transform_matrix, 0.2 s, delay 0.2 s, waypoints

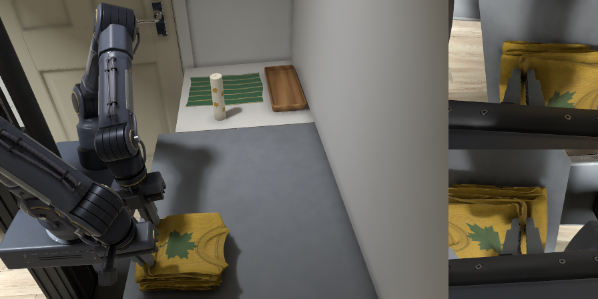R 280 -335 873, 14 24 -96, -99 -1 -14, 7. L 278 -221 872, 14 -5 -99, 99 0 14, 7. Base. Camera 495 -839 1538, -4 79 -61, 100 -1 -8
right matrix: 0.041 -0.990 0.137 0.280 -0.970 -0.006 0.245 -0.335 -0.242 -0.143 -0.960 0.873; gripper: 0.007
left matrix: 0.010 0.990 0.138 0.278 0.999 -0.003 -0.048 -0.221 -0.047 0.138 -0.989 0.872; gripper: 0.007
base: 0.000 0.000 0.000

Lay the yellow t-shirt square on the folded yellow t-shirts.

right matrix: 0.044 -0.988 0.145 0.277 -0.969 -0.007 0.246 -0.335 -0.242 -0.152 -0.958 0.876; gripper: 0.005
left matrix: 0.010 0.991 0.136 0.274 0.999 -0.003 -0.048 -0.221 -0.047 0.136 -0.990 0.875; gripper: 0.005
